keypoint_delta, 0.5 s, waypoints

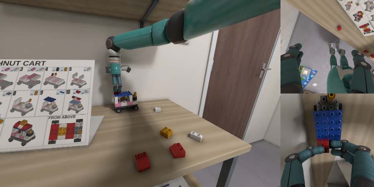R -131 128 510, -1 100 2, 36 2 -93, 14, tips 0 -15 125, 12 16 131, -12 16 131. L -406 -104 -7, 0 100 0, 69 0 72, 126, tips 0 75 145, 12 -74 147, -12 -74 147. Base. Head -46 15. Camera 237, 0 26 96, 100 0 0

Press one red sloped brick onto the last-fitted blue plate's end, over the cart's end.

R502491500500501504506500488t500492512i500500500m500500500 L500499501500500501500500501 B500500500 E500500
